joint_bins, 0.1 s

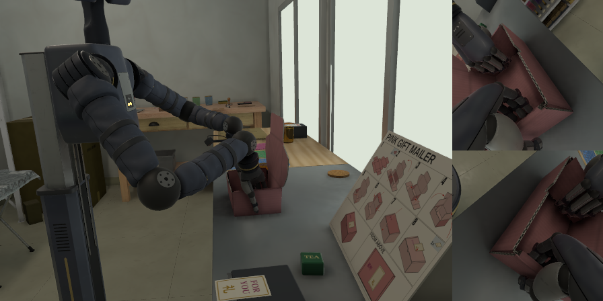R joints 34 26 -51 99 47 -78 -45, 487 -90 21, 22 -30 -93, 3 95 -30, 7, tips 15 40 123, 21 61 124, 4 62 124, -12 61 121, -28 62 109. L joints 48 43 -72 104 64 -55 -35, 476 110 31, 20 15 -97, -7 99 14, 40, tips 15 -19 124, 21 -75 125, 4 -74 125, -12 -74 122, -28 -76 109. Torso joints 739. Base. Camera 380 -1100 442, 3 97 -22, 100 -4 -6

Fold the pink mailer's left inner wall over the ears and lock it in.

128 128 128 128 128 128 128 0 128 129 128 128 127 127 128 128 128 128 128 128 128 128 128 127 129 128 128 129 129 127 88 128 126 128 128 129 128 128 128 128 128 129 128 128 129 128 128 128 128 128
